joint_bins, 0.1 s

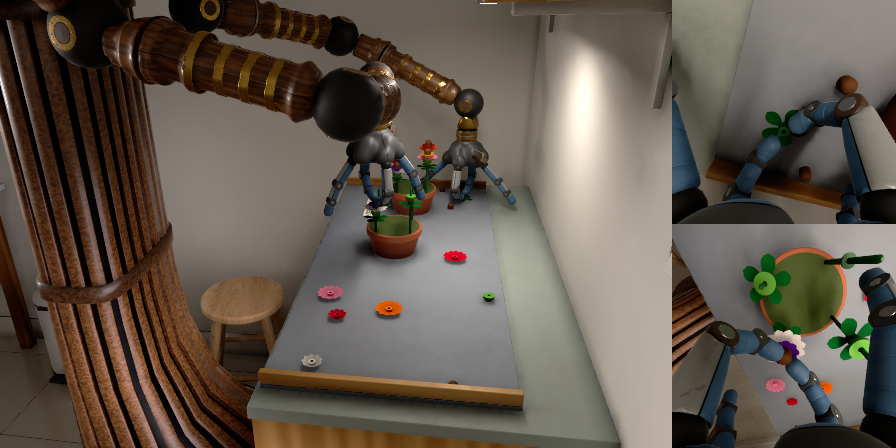R joints 15 77 -99 108 -105 86 -24, 521 104 992, 0 0 -100, 48 -88 0, 12, tips 0 -15 161, 117 0 177, 0 17 162, -117 0 176. L joints 52 78 -113 66 -92 65 -97, 748 497 854, 0 0 -100, -40 -92 0, 21, tips 0 21 162, 146 0 158, 0 -20 163, -145 0 159. Torso joints 447. Base. Camera 631 -1174 1511, -15 90 -41, 99 15 -3

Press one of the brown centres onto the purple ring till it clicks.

128 127 127 128 127 127 128 0 128 128 128 128 128 128 128 128 128 128 128 128 128 128 128 128 128 128 128 29 128 128 128 128 128 128 128 128 128 128 128 128 128 128 128 128
